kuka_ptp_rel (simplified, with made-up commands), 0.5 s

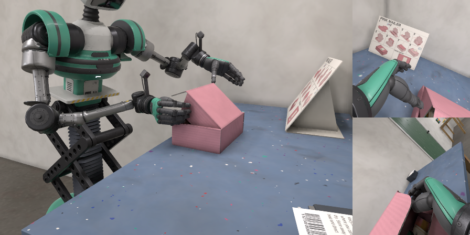R joints 27 19 -45 106 -59 -66 164, 603 -85 908, 94 35 -1, 35 -94 2, 0, tips 15 39 124, 22 52 124, 3 52 125, -13 50 122, -28 50 109. L joints 40 57 -30 125 21 -67 116, 594 216 962, 60 -52 -61, -67 -74 -3, 96, tips 15 12 123, 22 -105 124, 4 -106 125, -13 -107 121, -28 -104 102. Torso joints 195. Base. Camera 1051 -776 1089, -56 79 -25, 82 58 1

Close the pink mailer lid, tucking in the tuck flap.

R: SET_middle({middle_x 0.8, middle_y -0.6, middle_z 0.1})
L: PTP_REL {A1 19.69, A2 -7.21, A3 -6.70, A4 -15.80, A5 24.37, A6 -6.04, A7 -35.61}
